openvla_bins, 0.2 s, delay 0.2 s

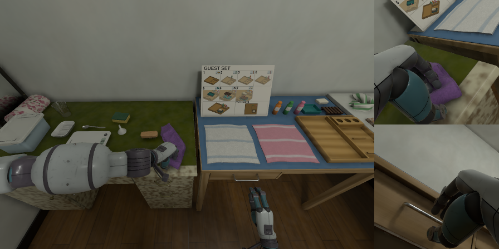R 311 332 707, -1 -54 84, 0 -84 -54, 26, tips 22 34 153, 30 81 155, 6 81 155. L -80 180 720, 6 60 79, -43 73 -53, 34, tips 22 -31 153, 30 -85 155, 6 -86 154. Base. Head 0 46. Camera 1397, 0 -70 -72

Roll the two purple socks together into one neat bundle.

128 128 128 128 128 128 55 128 128 128 128 128 128 128 128 128 128 129 129 128 127 127 73 128 128 128 128 128 128 128 128 128 128 128 128 128 128
